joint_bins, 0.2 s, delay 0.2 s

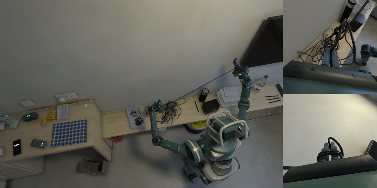R joints 55 47 9 112 59 -34 -67, 466 -365 792, 72 26 64, -50 -44 74, 9. L joints 57 38 -47 69 100 -74 -62, 591 180 244, 16 -73 -67, -98 -22 0, 5. Torso joints 182. Base. Camera -151 631 1998, 48 -15 -86, -40 -91 -7

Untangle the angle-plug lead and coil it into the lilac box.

128 128 128 128 128 128 128 0 128 128 128 128 128 128 128 0 128 128 128 128
